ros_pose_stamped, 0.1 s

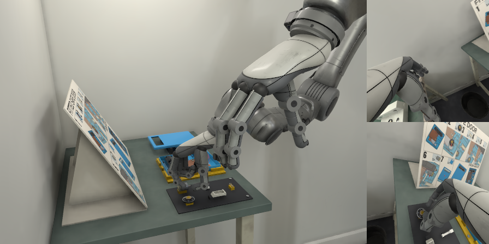R 659 -245 41, 14 13 -98, 70 -72 0, 5, tips 17 35 122, 19 66 124, 7 47 80, -11 43 71. L 673 50 252, 0 0 -100, -100 0 0, 104, tips 9 10 133, 25 -112 135, 6 -113 135, -11 -113 131. Base. Camera 924 383 410, -36 -89 -29, -92 39 -4
right_pose: {position: {x: 0.6589, y: -0.2446, z: 0.0407}, orientation: {x: -0.922, y: -0.375, z: -0.088, w: 0.035}}
right_gripper: {position: 0.0053}
right_thumb: {thumb_x: 0.0172, thumb_y: 0.0352, thumb_z: 0.1219}
right_index: {index_x: 0.0187, index_y: 0.0663, index_z: 0.1238}
right_middle: {middle_x: 0.0068, middle_y: 0.0472, middle_z: 0.0805}
right_ring: {ring_x: -0.0107, ring_y: 0.0435, ring_z: 0.0715}
left_pose: {position: {x: 0.6725, y: 0.0495, z: 0.2523}, orientation: {x: 0.707, y: -0.707, z: -0.001, w: 0.000}}
left_gripper: {position: 0.1037}
left_thumb: {thumb_x: 0.0088, thumb_y: 0.0099, thumb_z: 0.1331}
left_index: {index_x: 0.0249, index_y: -0.1125, index_z: 0.1348}
left_middle: {middle_x: 0.0065, middle_y: -0.1125, middle_z: 0.1353}
left_ring: {ring_x: -0.0114, ring_y: -0.1132, ring_z: 0.1313}
base: {forward: 0.0000, left: 0.0000, turn_left: 0.000}

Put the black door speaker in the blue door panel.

right_pose: {position: {x: 0.6614, y: -0.2418, z: 0.0285}, orientation: {x: -0.922, y: -0.374, z: -0.089, w: 0.035}}
right_gripper: {position: 0.0054}
right_thumb: {thumb_x: 0.0169, thumb_y: 0.0353, thumb_z: 0.1220}
right_index: {index_x: 0.0182, index_y: 0.0664, index_z: 0.1230}
right_middle: {middle_x: 0.0066, middle_y: 0.0476, middle_z: 0.0803}
right_ring: {ring_x: -0.0109, ring_y: 0.0435, ring_z: 0.0721}
left_pose: {position: {x: 0.6728, y: 0.0494, z: 0.2521}, orientation: {x: 0.707, y: -0.707, z: -0.001, w: 0.000}}
base: {forward: 0.0001, left: -0.0001, turn_left: 0.000}
